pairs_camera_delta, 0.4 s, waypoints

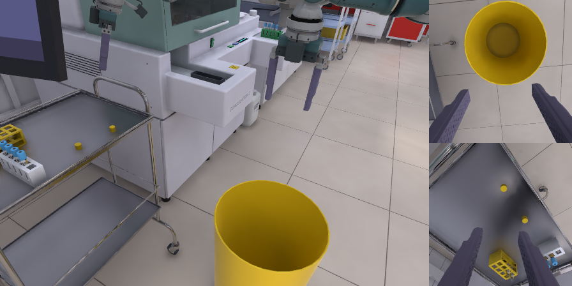R -306 -223 774, -29 82 49, 30 56 -77, 46. L 167 -100 642, -5 81 58, 87 32 -38, 80. Camera 1250, 5 -82 -58

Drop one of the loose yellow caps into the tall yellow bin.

R: position x=-5 y=+77 z=+55 rotation rx=+0.1 ry=+0.0 rz=+0.0 | L: position x=-5 y=+77 z=+55
